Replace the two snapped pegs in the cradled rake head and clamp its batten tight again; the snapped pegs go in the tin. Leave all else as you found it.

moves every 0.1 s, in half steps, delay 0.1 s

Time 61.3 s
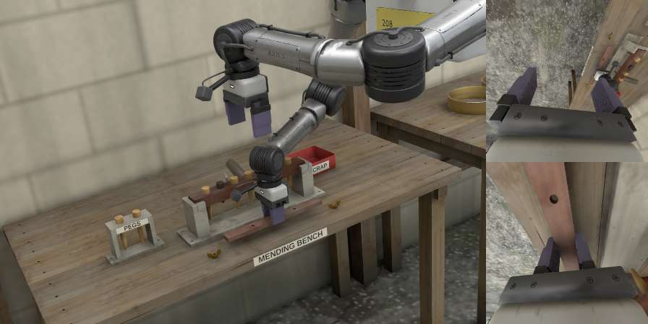C522 R497702627500600500452500588029e546635688 L489602549500600500452500588094e552563498

R498516502
R498506502
hold
hold
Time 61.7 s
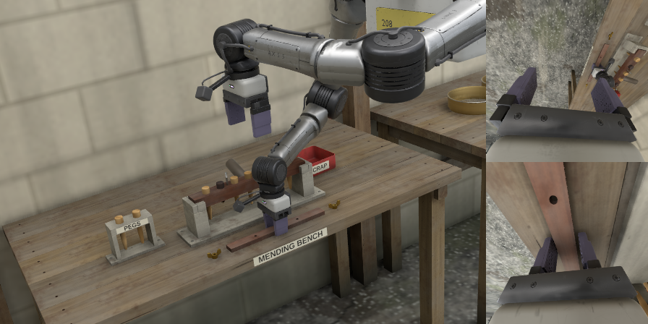C522 R497707626500600500452500588043e547636686 L489602549500600500452500588094e552563498

hold
R500500500
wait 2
R500472500
R500440500
R498414500
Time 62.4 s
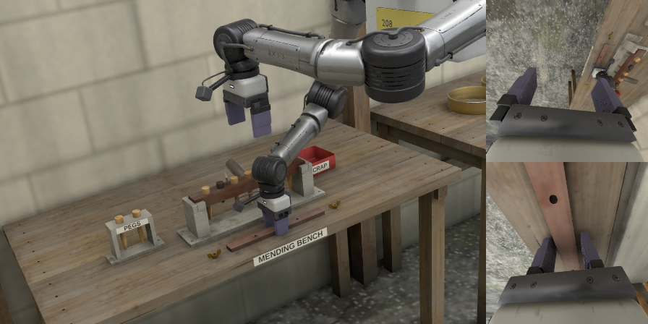C522 R497706625500600500452500588044e547636686 L489602549500600500452500588094e552563498

R500404500500500500493
R496396503
R489396506
R472402514
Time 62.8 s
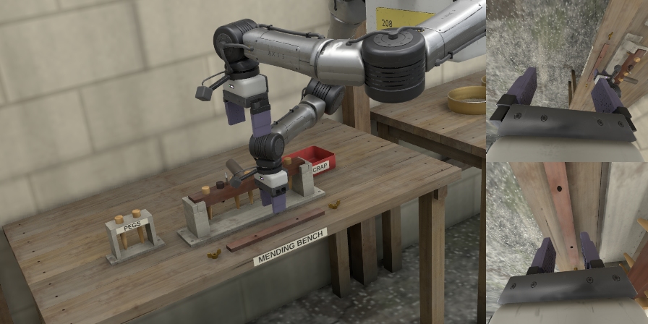C522 R497686626499600500452500588044e545634692 L489602549500600500452500588094e552563498

R454410521
R438426531
R423442537
R413462543
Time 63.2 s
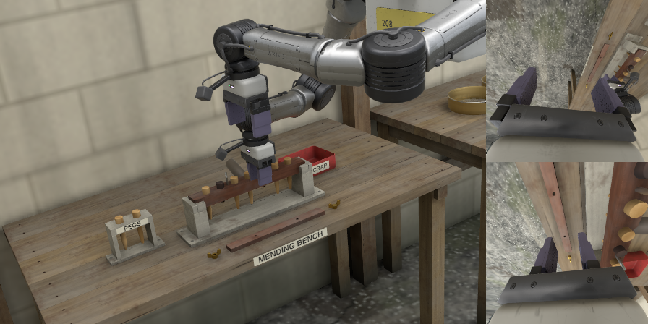C522 R489668630499600500452500588037e538630695 L489602549500600500452500588094e552563497

R407478544
R407496544
R413508541
R439520529
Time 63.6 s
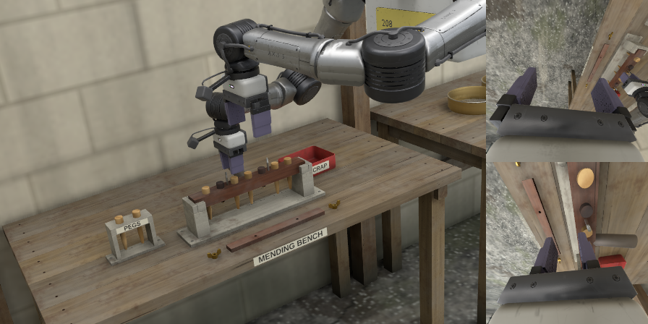C522 R470663639500600500452500588037e527625697 L489602549500600500452500588094e552563497

R468528517
R491522505
hold
hold
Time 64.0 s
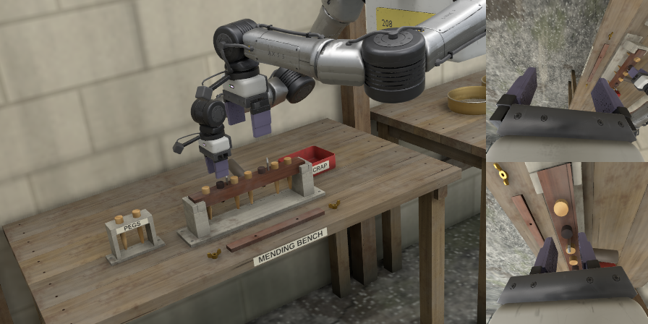C522 R462667643500600500452500588037e524623696 L489602549500600500452500588094e552563498

hold
R502518500
R500534500
R502542500
